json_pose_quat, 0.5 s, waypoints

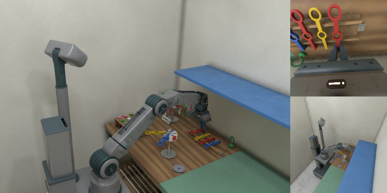R 762 132 61, 24 1 -97, -7 100 0, 9. Base. Camera -287 -1035 934, 43 81 -40, 89 -46 3
{"arm": {"position": [0.762, 0.132, 0.061], "rotation": [0.121, -0.033, 0.992, 0.003], "gripper": 0.009}, "base": [0.000, 0.000, 0.000]}

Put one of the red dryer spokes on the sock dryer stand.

{"arm": {"position": [0.595, 0.193, 0.127], "rotation": [0.093, 0.236, 0.967, -0.017], "gripper": 0.000}}
